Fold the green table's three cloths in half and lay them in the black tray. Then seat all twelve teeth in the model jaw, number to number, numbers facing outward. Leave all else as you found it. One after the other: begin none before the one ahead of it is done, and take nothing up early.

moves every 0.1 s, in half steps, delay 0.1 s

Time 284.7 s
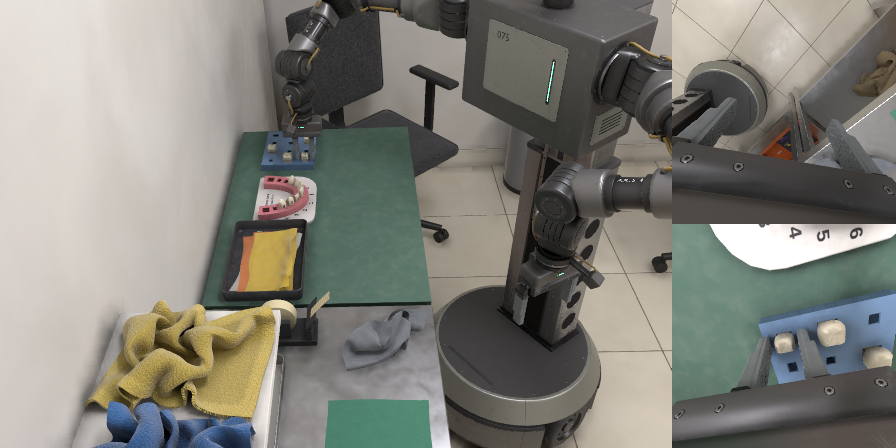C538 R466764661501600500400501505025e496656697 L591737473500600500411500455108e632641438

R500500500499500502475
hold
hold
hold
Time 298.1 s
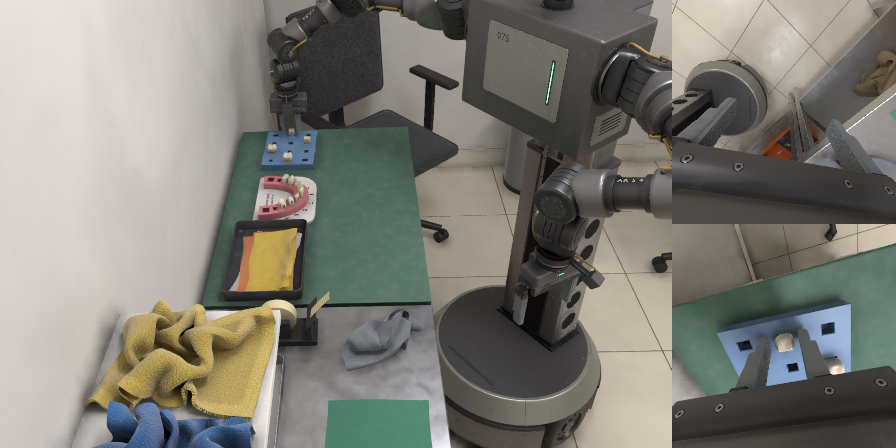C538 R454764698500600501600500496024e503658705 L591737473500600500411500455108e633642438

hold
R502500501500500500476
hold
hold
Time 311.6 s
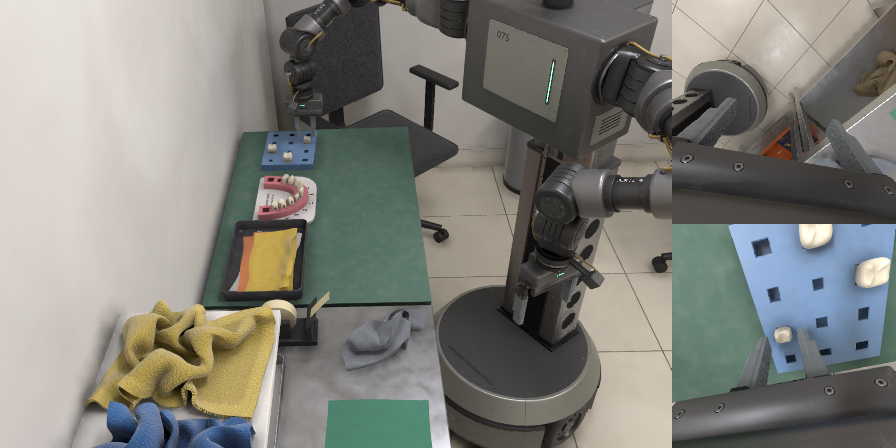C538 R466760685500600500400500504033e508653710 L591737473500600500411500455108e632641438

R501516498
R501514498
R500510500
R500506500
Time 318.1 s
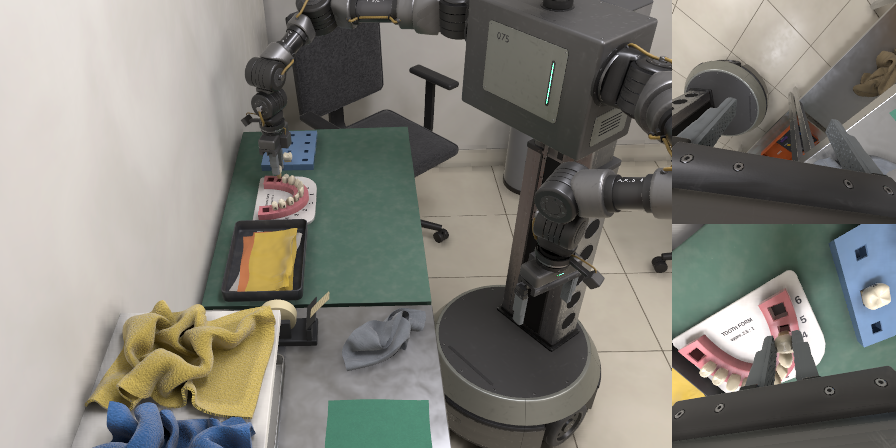C538 R448755632500600500528500596020e482657673 L591737473500600500411500455108e633641438

R500510500
R500510500
R499508502
hold
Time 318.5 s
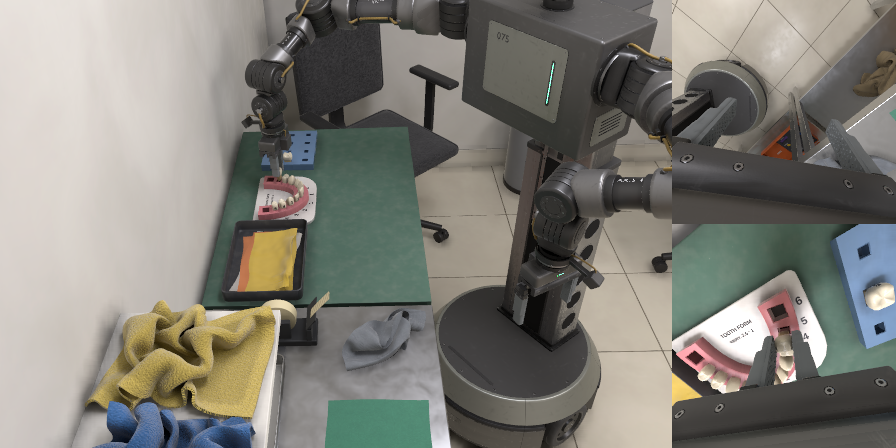C538 R448757632500600500529500596020e482658673 L591737473500600500411500455108e633641438

hold
hold
R500502500
R500506500
R500508500
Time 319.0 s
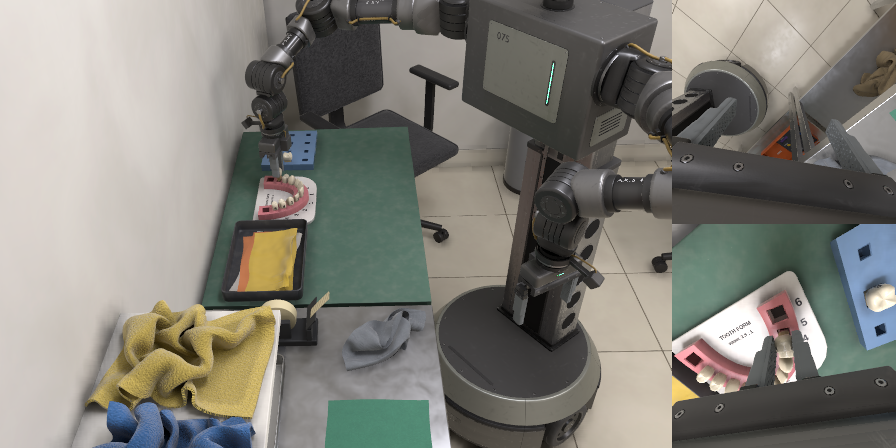C538 R448758632500600500529500596020e482659673 L591737473500600500411500455108e633641438

R500510500
R500510500
R503508499
R503508499
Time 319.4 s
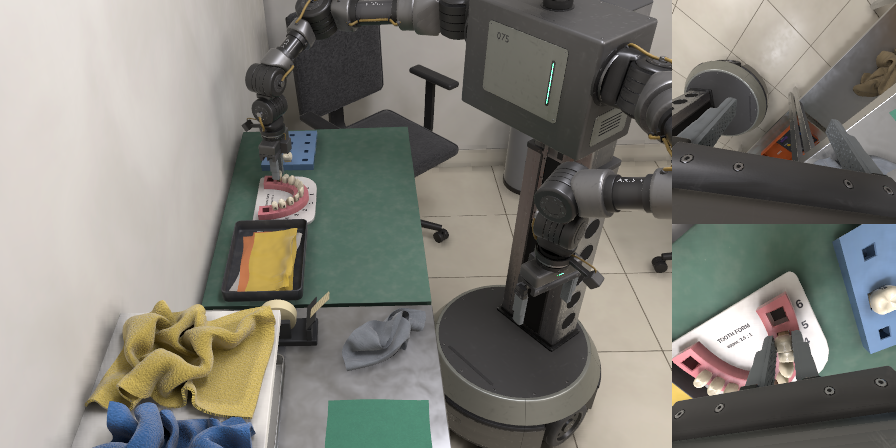C538 R448760632500600500529500596020e482660672 L591737473500600500411500455108e633641438

R503508499
R503510499
R503510499
R503510499
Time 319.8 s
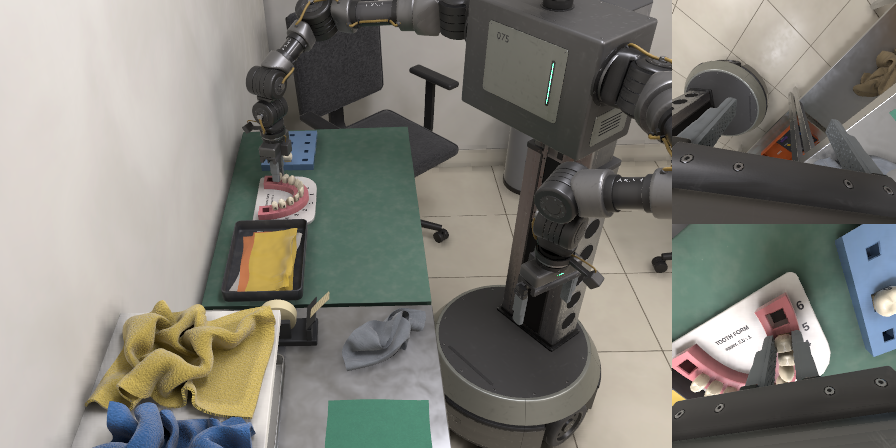C538 R448762632500600500529500596020e482661672 L591737473500600500411500455108e632641438

R503510499
R503510499500500500500
R500500500
hold
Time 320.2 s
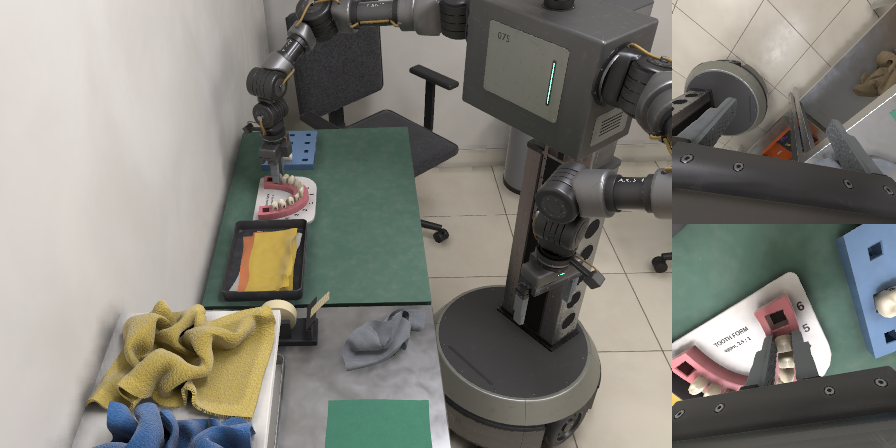C538 R448762632499600500529500596020e482661671 L591737473500600500411500455108e633641438

hold
hold
hold
hold
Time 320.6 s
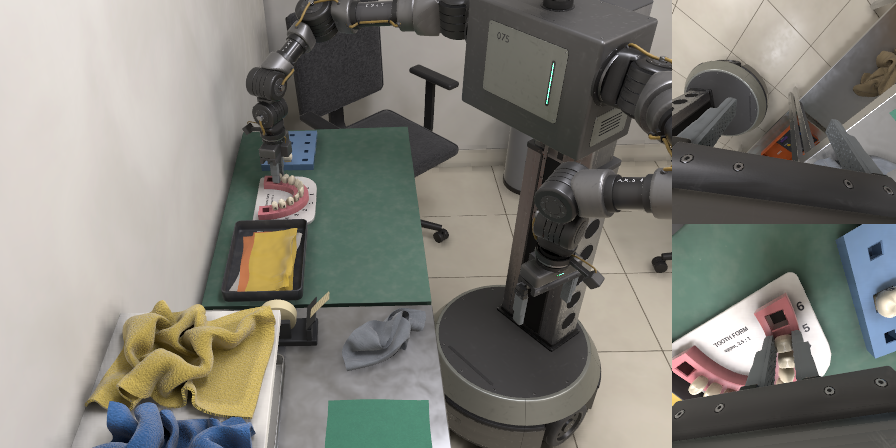C538 R448762632500600500529500596020e482661672 L591737473500600500411500455108e633641438

R503500499500500500510
R503498499
R503492499498500499500
R503484499
R503474499
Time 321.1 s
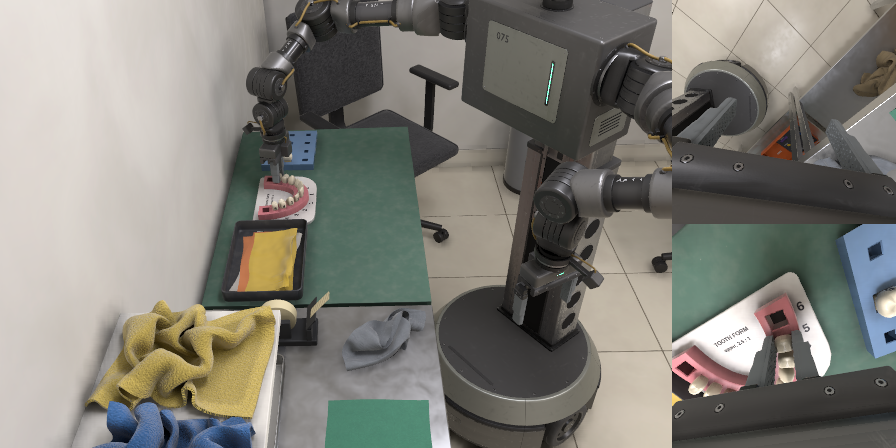C538 R448761632500600500529500596020e482660672 L591737473500600500411500455108e632641438

R503468499
R500462500
R498460499
R499474502
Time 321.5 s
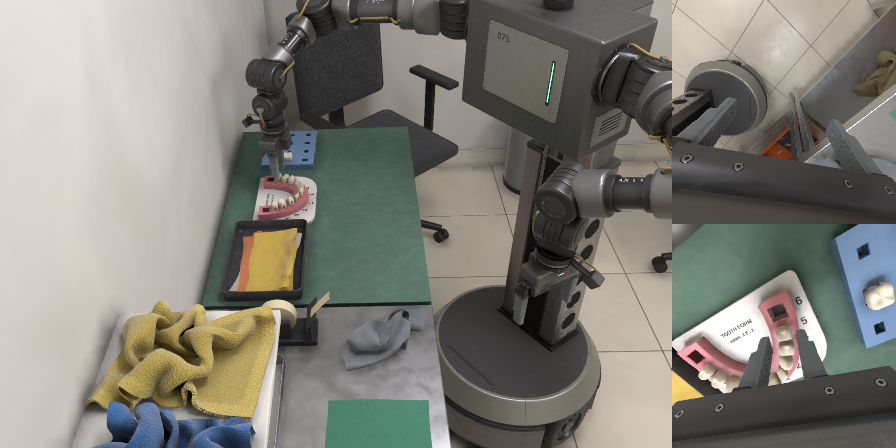C538 R448754632500600500529500596030e482657674 L591737473500600500411500455108e633641438

hold
hold
R500500500
R500500500500502500500
R500500504500516500500
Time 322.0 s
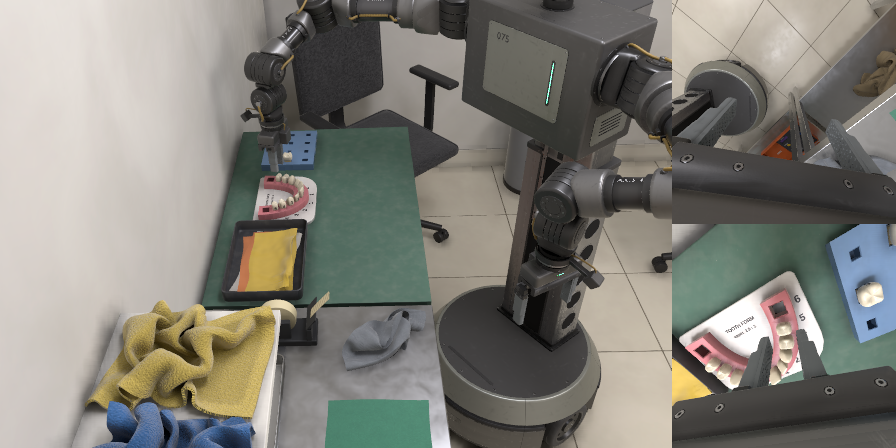C538 R448752632500600500530500595030e483656675 L591737473500600500411500455108e633641438

R498500514500530500500
R496500527500538500500
R493500537500538500503
R491500547500538500500
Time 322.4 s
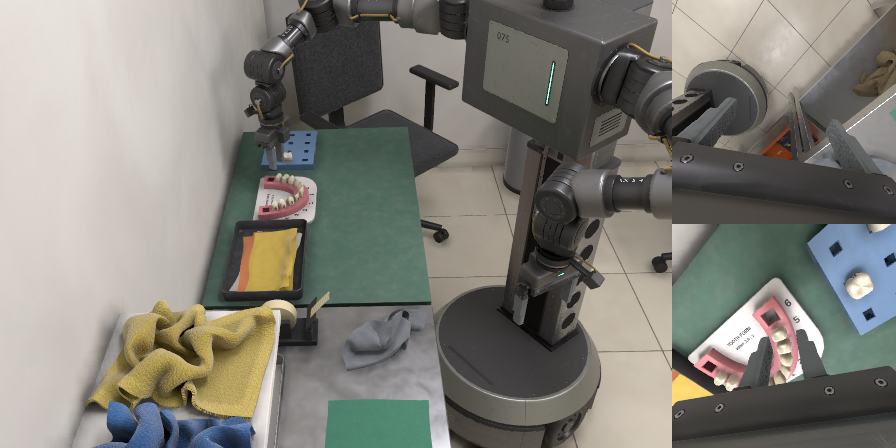C538 R447752637500600500552500585030e484657678 L591737473500600500411500455108e633641438

R491500556500538500504
R490500562500538500500
R489500566500538500500
R487498569500538500500
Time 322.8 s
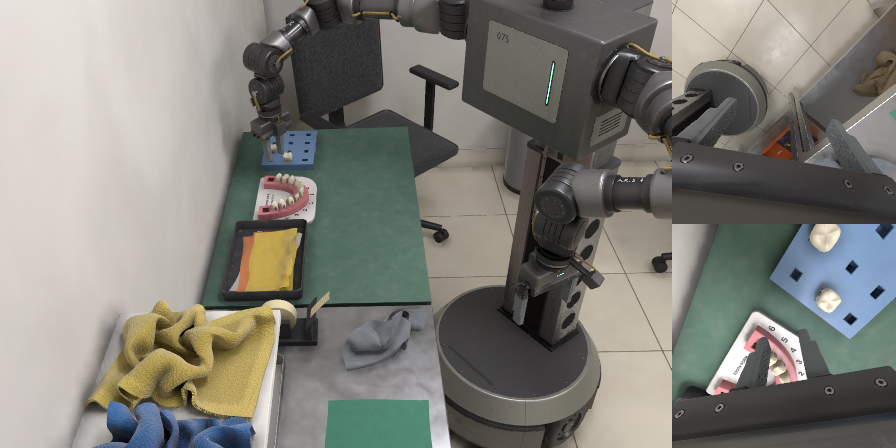C538 R445752648500600500572500570034e487657683 L591737473500600500411500455108e633641438

R487498569500538500503
R490500568500540500500
R489500564500538500500
R489500559502538501500
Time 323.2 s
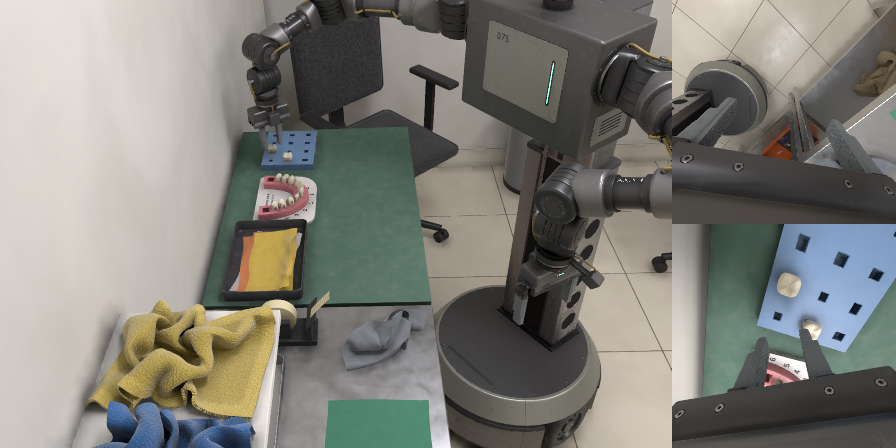C538 R442752664500600499590500544037e491657690 L591737473500600500411500455108e633641438

R491500551502538501500
R494502541500538500500
R494506531500538500503
R496510518500538500500e495500497
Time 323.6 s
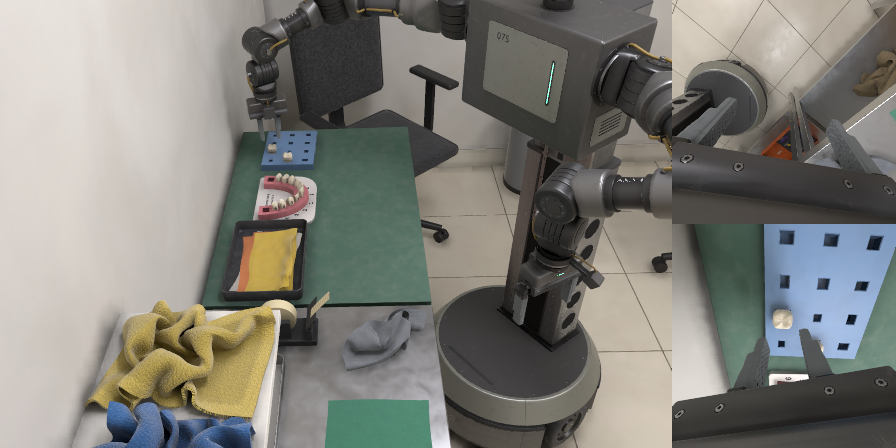C538 R440753673500600500599500517037e492658692 L591737473500600500411500455108e633641438

R498512508500536500500
R499512502500526500500
R500510500500516500500
R500504500500508500500
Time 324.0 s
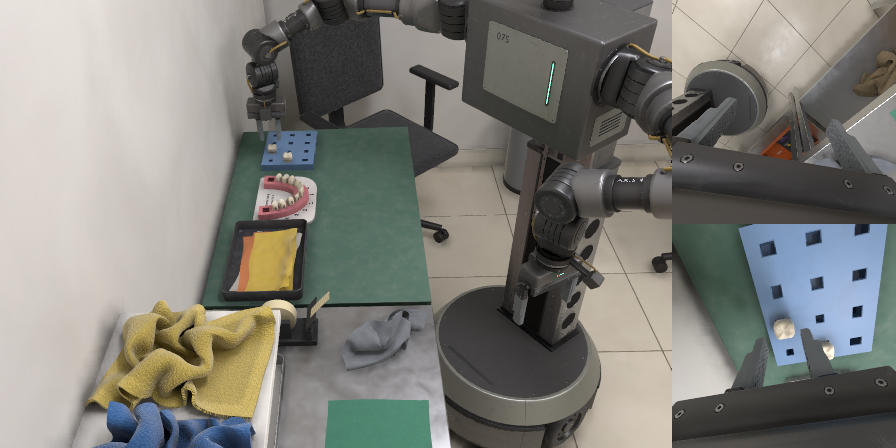C538 R440755674500600500600500497040e492658691 L591737473500600500411500455108e633641438

hold
hold
hold
R500510500
R500520500
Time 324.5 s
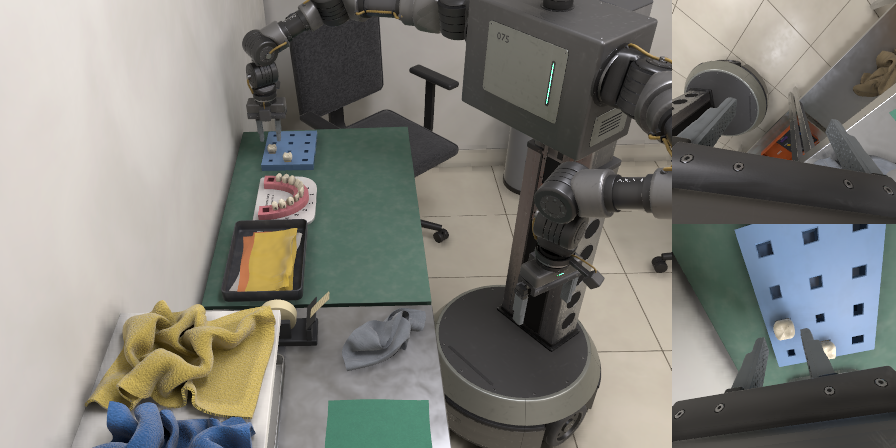C538 R440755674500600500600500495040e492659691 L591737473500600500411500455108e633641438

R502524501
R502522501
R500520500
R500518500
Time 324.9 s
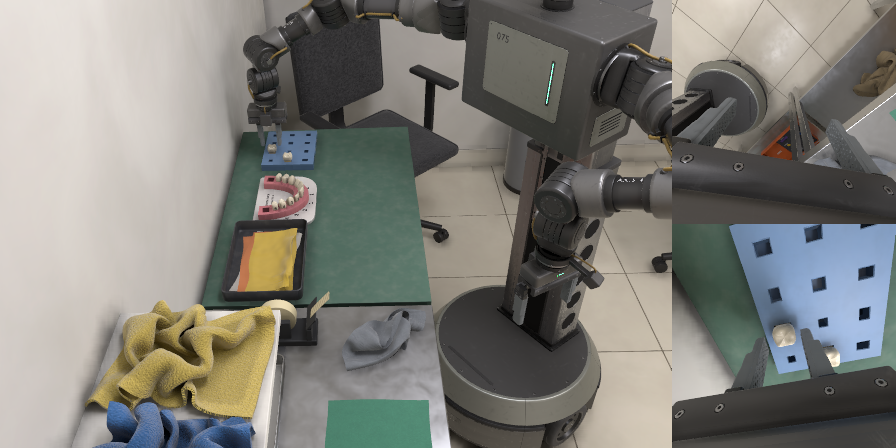C538 R440760675500600500600500495040e491661690 L591737473500600500411500455108e633641438

R500514500
R500512500
R500510500
R500506500502500501500
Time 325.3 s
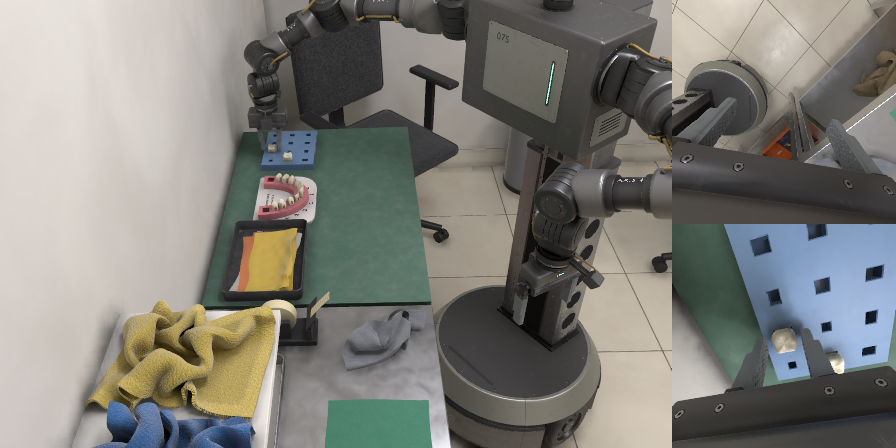C538 R440763675500600500600500496040e491662689 L591737473500600500411500455108e633641438

R500502500
hold
hold
R500500500500500500490
hold
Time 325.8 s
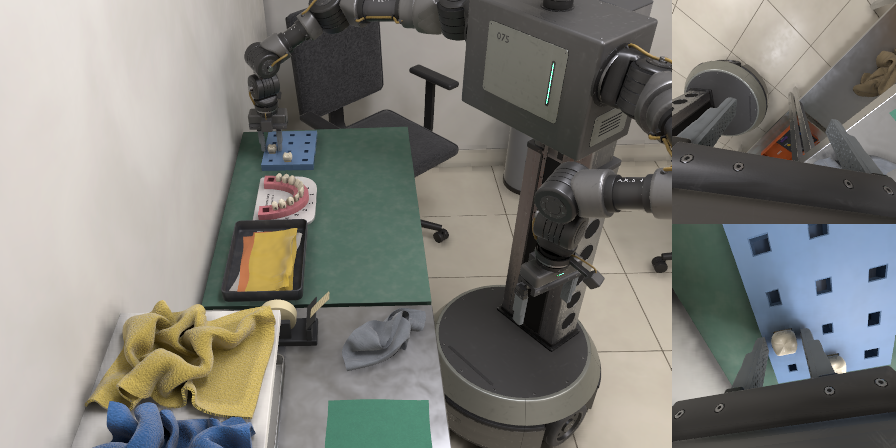C538 R440764675500600501600500496040e490663689 L591737473500600500411500455108e633641438

hold
hold
hold
hold
R500500500500500500470
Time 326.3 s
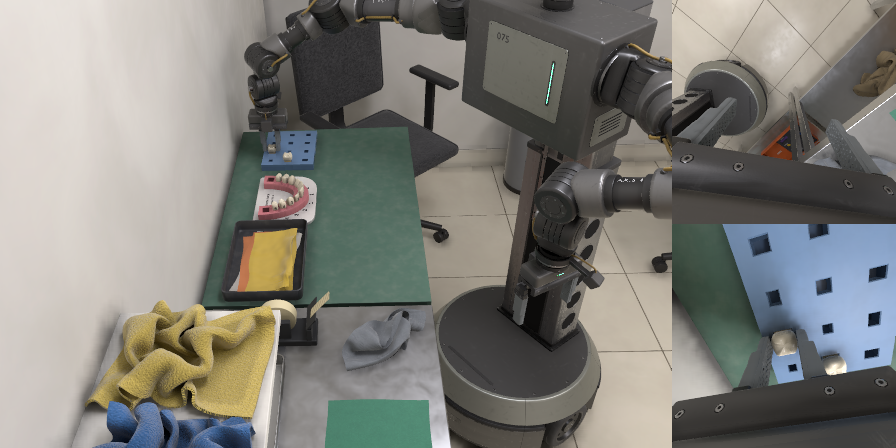C538 R440764675500600501600500496030e490663689 L591737473500600500411500455108e633641438

hold
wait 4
R500496500
R500492500
R500488500
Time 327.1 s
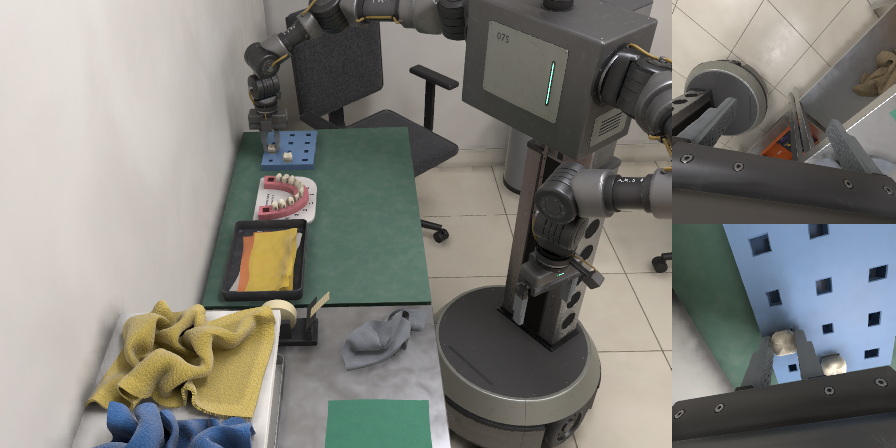C538 R440764675500600501600500496026e491662689 L591737473500600500411500455108e633642438

R502486501
R502480501
R502476501
R500472500
